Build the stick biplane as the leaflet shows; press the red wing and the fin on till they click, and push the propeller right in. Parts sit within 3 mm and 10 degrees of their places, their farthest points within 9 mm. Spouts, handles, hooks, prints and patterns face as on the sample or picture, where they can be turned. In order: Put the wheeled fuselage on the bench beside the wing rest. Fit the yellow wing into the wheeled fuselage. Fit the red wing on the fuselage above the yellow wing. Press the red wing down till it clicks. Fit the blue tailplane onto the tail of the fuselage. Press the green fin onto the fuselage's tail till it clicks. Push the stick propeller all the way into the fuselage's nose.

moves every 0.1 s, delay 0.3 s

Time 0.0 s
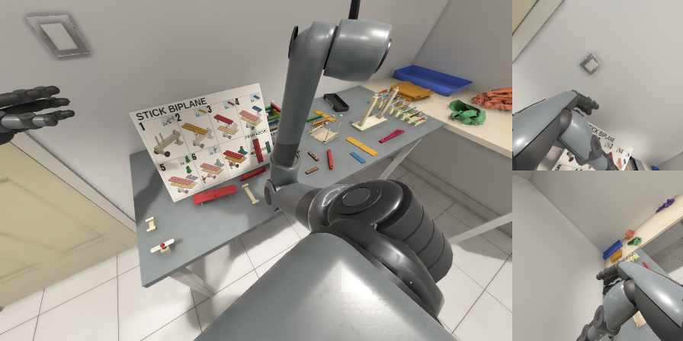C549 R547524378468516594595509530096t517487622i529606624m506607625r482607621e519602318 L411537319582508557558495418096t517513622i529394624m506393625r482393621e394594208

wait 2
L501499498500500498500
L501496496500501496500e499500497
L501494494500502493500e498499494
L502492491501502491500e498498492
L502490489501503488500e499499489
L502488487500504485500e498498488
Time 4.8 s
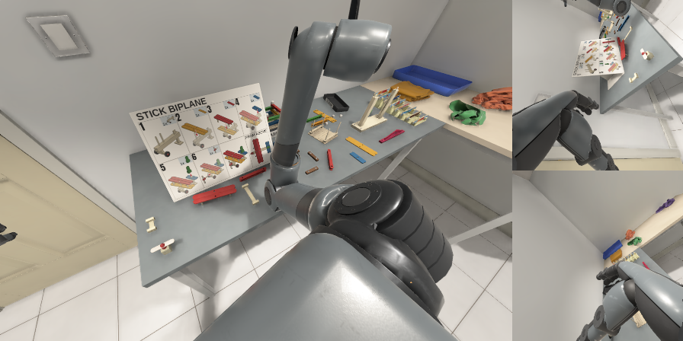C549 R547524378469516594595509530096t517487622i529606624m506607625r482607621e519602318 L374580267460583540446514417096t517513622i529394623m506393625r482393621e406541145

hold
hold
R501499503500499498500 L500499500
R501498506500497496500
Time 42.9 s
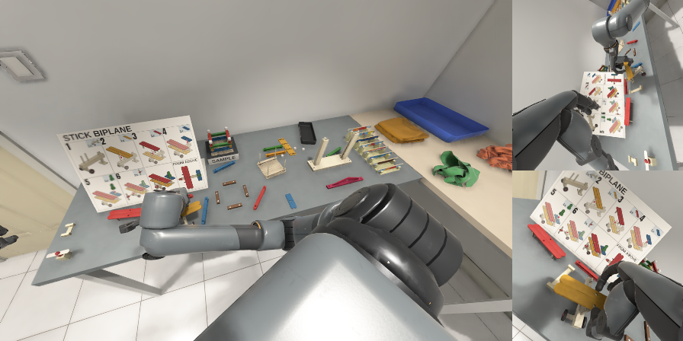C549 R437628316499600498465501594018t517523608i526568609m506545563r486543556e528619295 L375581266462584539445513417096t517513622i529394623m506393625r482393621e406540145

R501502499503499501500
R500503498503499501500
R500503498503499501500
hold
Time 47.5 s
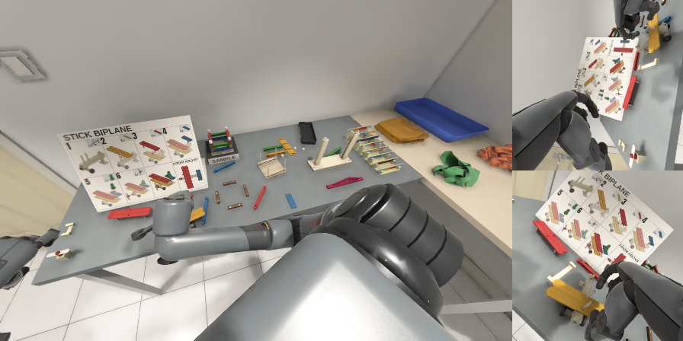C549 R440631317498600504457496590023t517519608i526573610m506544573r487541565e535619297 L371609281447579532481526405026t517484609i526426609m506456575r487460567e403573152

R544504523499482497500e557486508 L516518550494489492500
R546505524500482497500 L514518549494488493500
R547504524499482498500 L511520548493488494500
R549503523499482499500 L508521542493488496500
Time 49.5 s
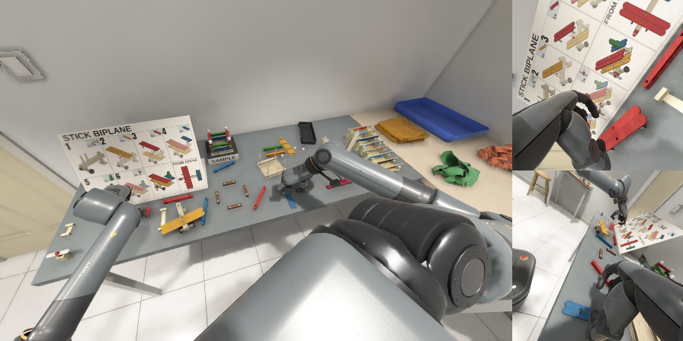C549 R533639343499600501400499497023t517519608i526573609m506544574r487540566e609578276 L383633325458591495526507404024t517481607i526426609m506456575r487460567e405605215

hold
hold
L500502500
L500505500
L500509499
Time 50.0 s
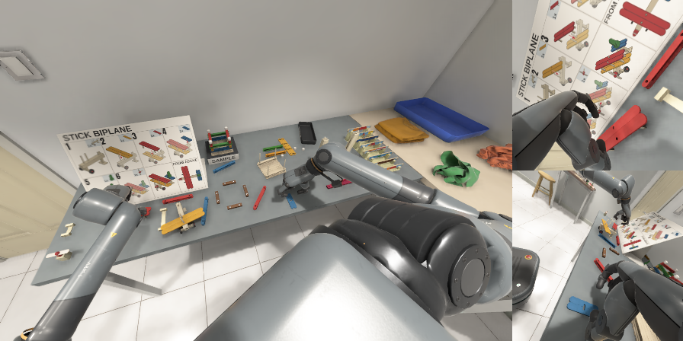C549 R534640343500600500400500495023t517519608i526573609m506544574r487540566e609579276 L383633325458591495526507404024t517481607i526426609m506456575r487460567e405605215

L499512499
L498514499
L498514500
L499514500
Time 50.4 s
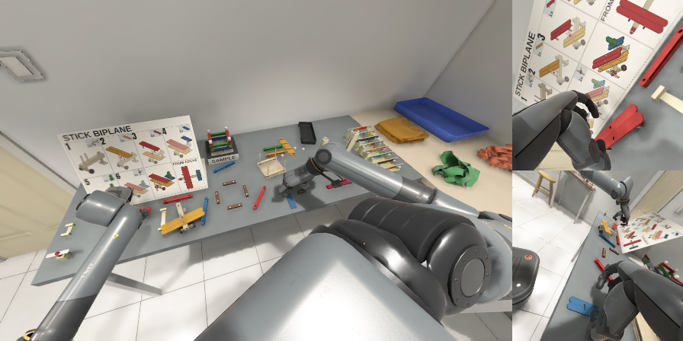C549 R534640343500600500400500495023t517519608i526573609m506544574r487540566e609579276 L383636324458591495526507404024t517481607i526426609m506456575r487460567e406605214

L499511500
L499508499
L499505499
L499503500
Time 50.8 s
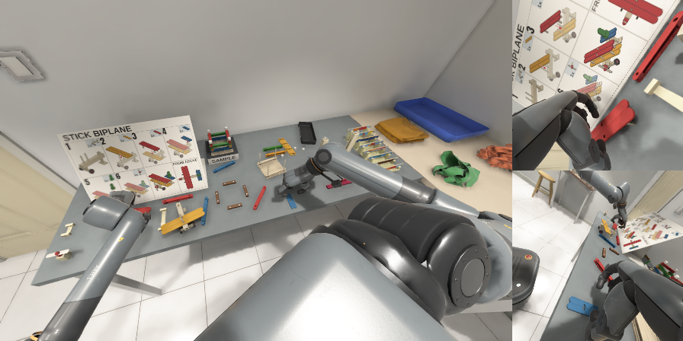C549 R534640343500600500400500495023t517519608i526573609m506544574r487540566e609579276 L382642324458591495526507404024t517481607i526426609m506456575r487460567e407606214

hold
hold
Lt500499500i500502500
Lt500496500i500505500
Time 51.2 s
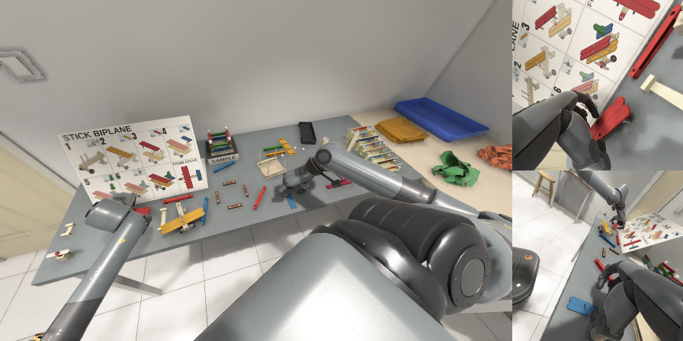C549 R534640343500600500400500495023t517519608i526573609m506544574r487540566e609579276 L381644324458591495526507404024t517481607i526426609m506456575r487460567e407607214

hold
Lt500496500i500505500
Li500505500
Lt500499500i500502500
Li500502499m500500499r500499499
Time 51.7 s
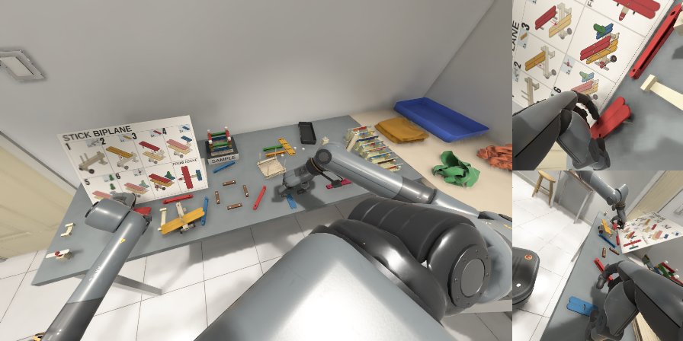C549 R534640343500600500400500495023t517519608i526573609m506544574r487540566e609579276 L381644324458591495526507404018t517478607i526430609m506456575r487460567e407607214

Lt501495498i500505497m500500497r500500497
Lt501492497i500508496
Lt501493498m500500497r500500497
Lt501492498i499510497m500500497r500500497
Lt500495499i499507498m500500497r500500497
Lt500497499i499506499m500500497r500500497
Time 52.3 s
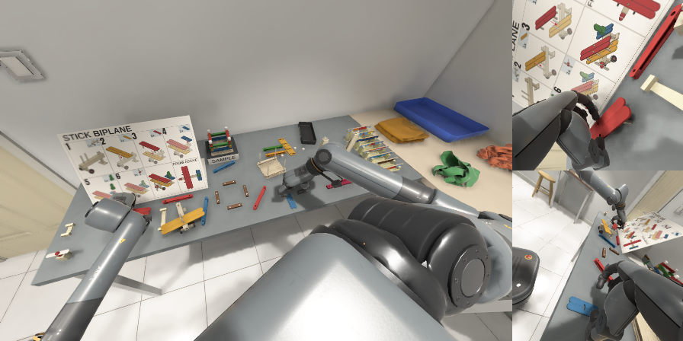C549 R534640343500600500400500495023t517519608i526573609m506544574r487540566e609579276 L381644324458591495526507404017t517477608i526432609m506456574r487460565e407607214

Lm500500497r500500497
L500499500m500500497
L500498500i500505498m500500497r500499498
L500493500
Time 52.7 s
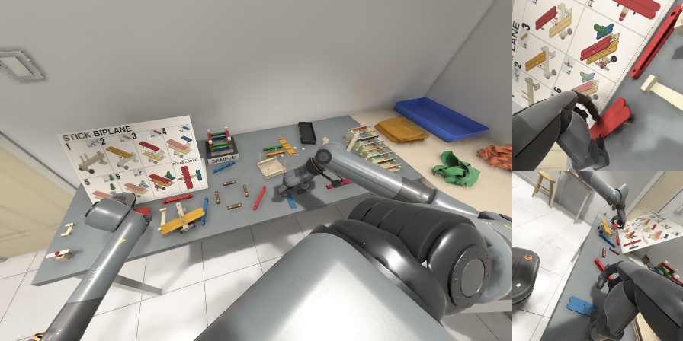C549 R534640343500600500400500495023t517519608i526573609m506544574r487540566e609579276 L381644324458591495526507404017t517477608i526432609m506456569r487460561e407607214

L501486500m500499498r500499499
L505478499498498499500
L510471497496496497500r500499499
L518466495495494496500m500500499
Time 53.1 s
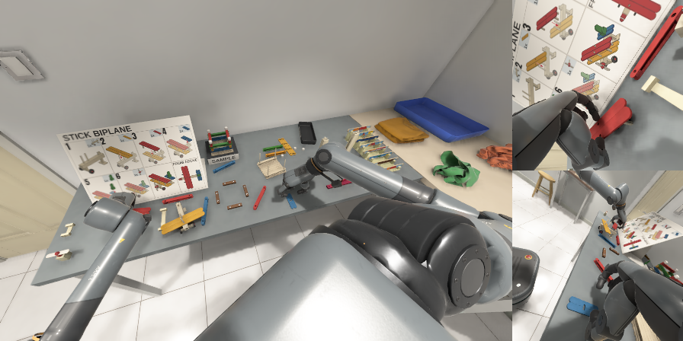C549 R534640343500600500400500495023t517519608i526573609m506544574r487540566e609579276 L382643324458591495526507404017t517477608i526432610m506456566r487459559e407606214

L525464493494491496500t501496498i500506497r500499499
L531466490495489496500t501495498r500499499e505498518
L537468486497487498500t501494498i500508497e508500517
L541474483499487500500t501493497
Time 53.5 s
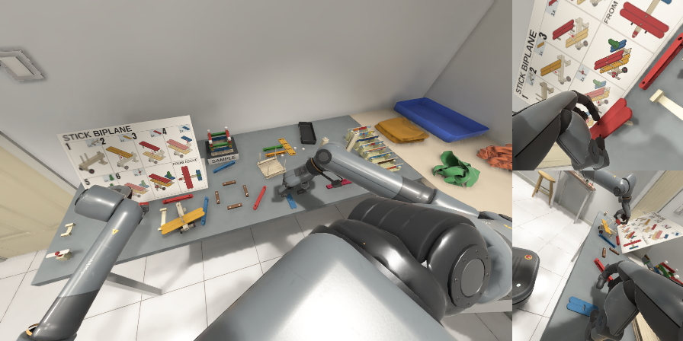C549 R534640343500600500400500495023t517519608i526573609m506544574r487540566e609579276 L386631323462592489531502405017t517477608i526432610m506455565r487458558e407605217

L544478482501487501500t501492497i499509496
L547486485502487502500t501491497i499510496m500500499
L548494489502488503500i499510495
L547506495502490504500
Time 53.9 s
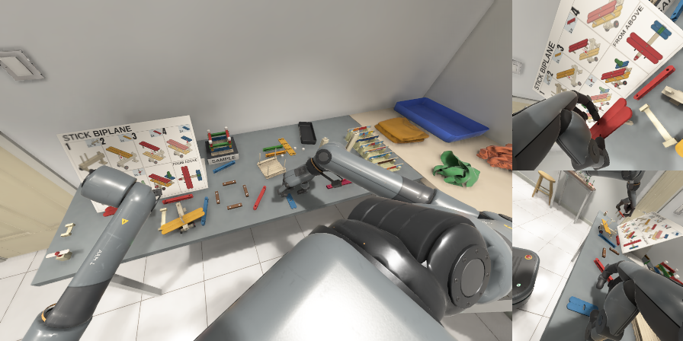C549 R534640343500600500400500495023t517519608i526573609m506544574r487540566e609579276 L401618317468592480547497412017t517477608i526432610m506455564r486457557e410606223

L544517500502492504500
L537523504501494503500
L529525506500497502500e515504507
L519522505499499501500e509502504
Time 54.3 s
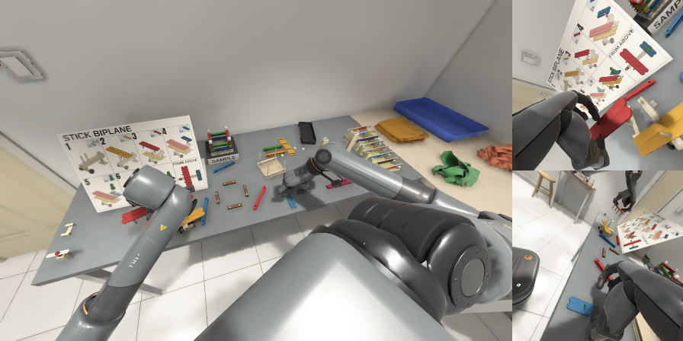C549 R534640343500600500400500495023t517519608i526573609m506544574r487540566e609579276 L421615312468592478562503421017t517477608i526432610m506455563r486457557e419609229

L510517503
L504510501500500500500t501492497i499509496
L501503500500500500500t500495498i499507497r500500499
Lt500496498i499505498
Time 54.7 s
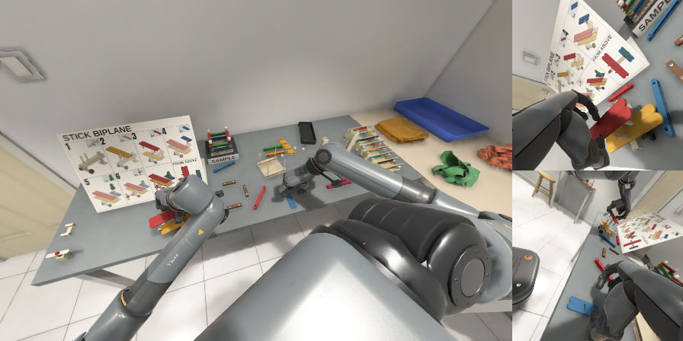C549 R534640343500600500400500495023t517519608i526573609m506544574r487540566e609579276 L434625314465591476566506425017t517477608i526432609m506455563r486457557e426611232

Lm500500501
Lr500500501
L500501500501501500500t501493498i499508497
L501502500502501499500t501493497i499509496
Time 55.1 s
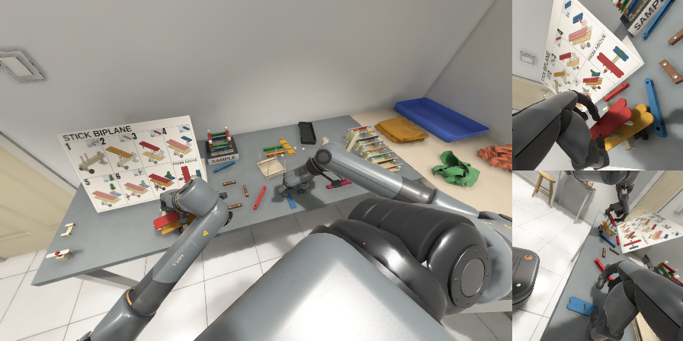C549 R534640343500600500400500495023t517519608i526573609m506544574r487540566e609579276 L435627314465591476566505425017t517477608i526432610m506455563r486457556e427612232

L501503500502501499500t501492497i499510496
L501502500502502499500m500500499r500500499
hold
L500501500
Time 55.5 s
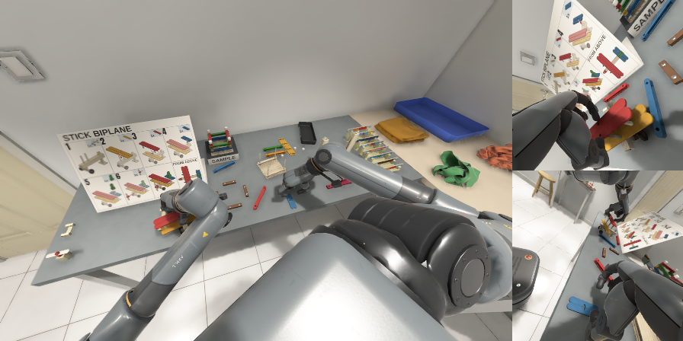C549 R534640343500600500400500495023t517519608i526573609m506544574r487540566e609579276 L435628314466591478565506425017t517477608i526432610m506455564r486457557e427612231

hold
hold
hold
L500501499
